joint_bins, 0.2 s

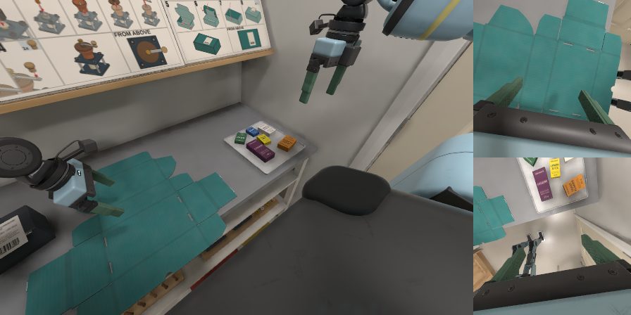R joints 27 111 11 102 118 -99 18, 367 -495 327, 2 6 -100, -5 -100 -6, 110. L joints 114 26 -96 81 107 -67 -39, 563 58 123, 0 -38 -93, -100 0 0, 110. Torso joints 448. Base. Head -38 44. Camera 154 -50 515, 57 -44 -70, -62 -79 0

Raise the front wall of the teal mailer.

145 112 109 133 120 131 128 255 129 128 128 129 128 127 128 255 127 128 128 128 128 128
